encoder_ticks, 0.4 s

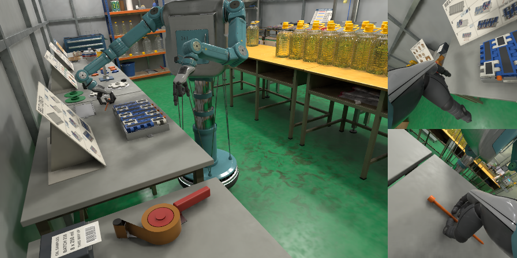R joints 49 44 -46 27 87 -99 -146, 374 -480 846, -1 -1 -100, -49 87 0, 7, tips 18 31 106, 18 62 108, 7 43 74. L joints 50 13 -38 80 18 -78 29, 603 120 996, 0 0 -100, -100 9 0, 72, tips 16 12 123, 15 -105 124, 7 -43 74. Torso joints 406. Base. Camera 1590 566 1365, -83 -34 -43, -34 94 -8
2607,2545,1523,2352,3043,927,384,7,18,31,106,18,62,108,7,43,74,2612,2190,1617,2956,2256,1158,2382,72,16,12,123,15,-105,124,7,-43,74,406,0,0,2048

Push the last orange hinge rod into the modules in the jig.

2608,2545,1523,2351,3043,927,384,0,17,36,106,19,56,108,7,43,75,2612,2190,1617,2956,2256,1158,2382,71,16,12,123,15,-105,124,7,-43,75,406,0,0,2048
